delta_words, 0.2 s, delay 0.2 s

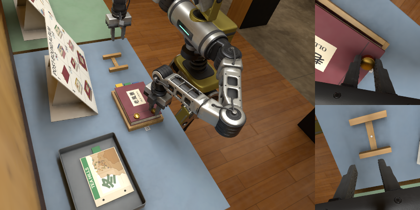R -73 765 1048, 0 100 0, -90 0 -44, 39. L 123 834 670, 0 100 0, 74 0 -68, 24. Base. Camera 906, 12 76 64, 99 -16 0

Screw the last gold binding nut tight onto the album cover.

R right 0 tipaway 0 L right 1 cw 52 close 8 B500500500
